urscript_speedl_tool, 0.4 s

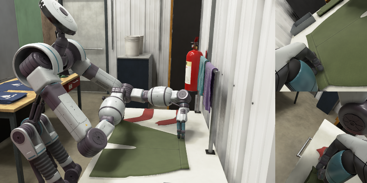R -125 640 1623, 0 100 0, 13 0 99, 0, tips 21 54 150, 30 69 154, 6 69 152. L 278 678 1471, -1 100 -8, 13 8 99, 56, tips 21 -19 154, 30 -96 154, 5 -96 155. Base. Camera 1502, 0 26 97, 100 0 0

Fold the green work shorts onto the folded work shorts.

speedl(in_tool([0.000, 0.000, 0.000, 0.00, 0.00, 0.00]), a=5) # right
rq_move(255) # right
set_thumb([0.000, 0.000, 0.000]) # right
set_index([0.000, 0.000, 0.000]) # right
set_middle([0.000, 0.000, 0.000]) # right
speedl(in_tool([-0.001, 0.001, 0.016, 0.00, 0.00, 0.00]), a=5) # left
rq_move(138) # left
set_thumb([0.000, -0.005, 0.000]) # left
set_index([0.000, 0.004, 0.001]) # left
set_middle([-0.001, 0.004, -0.001]) # left
set_base([0.000, 0.000, 0.000])
